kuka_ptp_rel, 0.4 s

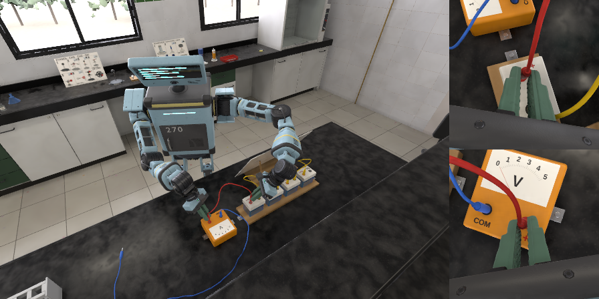R joints 69 -15 -37 57 34 -81 -15, 581 135 88, 26 44 -86, 86 -51 -1, 10. L joints 115 58 -118 75 140 -69 -87, 518 350 132, 1 -60 -80, -100 -2 0, 10. Torso joints 498. Base. Camera 1177 217 956, -78 1 -63, 4 100 -3

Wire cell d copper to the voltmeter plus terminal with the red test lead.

R: PTP_REL {A1 -0.33, A2 -0.03, A3 -0.12, A4 -0.60, A5 -0.10, A6 0.77, A7 -0.34}
R: GRIP(0.0)
L: PTP_REL {A1 -0.83, A2 -0.15, A3 0.17, A4 -0.28, A5 -0.01, A6 0.42, A7 -0.44}
L: GRIP(0.0)
